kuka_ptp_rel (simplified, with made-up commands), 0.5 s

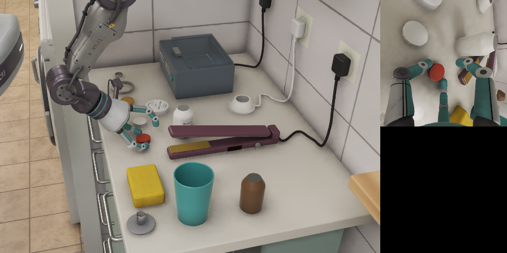R joints -21 87 132 -85 60, 382 124 22, 67 26 -69, 63 -68 36, 47, tips 0 -29 122, 27 15 123, -27 15 123. Torso joints 780. Camera 457 -783 658, 3 83 -56, 100 -2 2

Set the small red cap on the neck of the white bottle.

PTP_REL {A1 0.09, A2 -5.10, A3 4.12, A4 0.94, A5 -0.04}
GRIP(14.5)
SET_thumb({thumb_x 0.0, thumb_y 11.4, thumb_z -3.6})
SET_index({index_x -12.7, index_y -6.9, index_z -3.4})
SET_middle({middle_x 12.3, middle_y -7.1, middle_z -3.4})
